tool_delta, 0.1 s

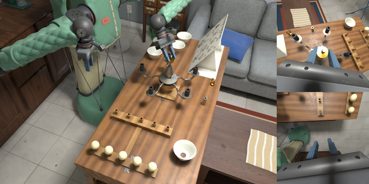R -225 749 900, 0 100 0, -20 0 -98, 32. L 192 838 1082, 40 77 -50, -78 0 -62, 35. Camera 1101, 1 72 70, 100 -1 0

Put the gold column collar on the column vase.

R500500500 L483500519500500500465
